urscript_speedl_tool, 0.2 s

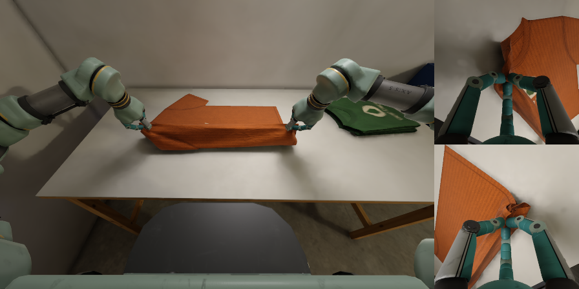R 299 389 443, 0 94 34, 0 34 -94, 3, tips 0 -11 144, 8 3 143, -9 3 143. L -290 388 447, 0 94 34, 1 -34 94, 3, tips 0 11 144, 8 -4 143, -9 -3 143. Base. Head 0 48. Camera 1299, 0 75 67, 100 0 0

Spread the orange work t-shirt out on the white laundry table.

speedl(in_tool([0.000, 0.070, 0.018, -0.02, 0.00, 0.00]), a=5) # right
rq_move(239) # right
set_thumb([0.000, 0.000, 0.000]) # right
set_index([0.000, 0.000, 0.000]) # right
set_middle([0.000, 0.000, 0.000]) # right
speedl(in_tool([-0.001, -0.069, 0.017, 0.03, 0.00, 0.00]), a=5) # left
rq_move(240) # left
set_thumb([0.000, 0.000, 0.000]) # left
set_index([0.000, 0.000, 0.000]) # left
set_middle([0.000, 0.000, 0.000]) # left
set_base([0.000, 0.000, 0.00])
set_head([0.00, 0.00])
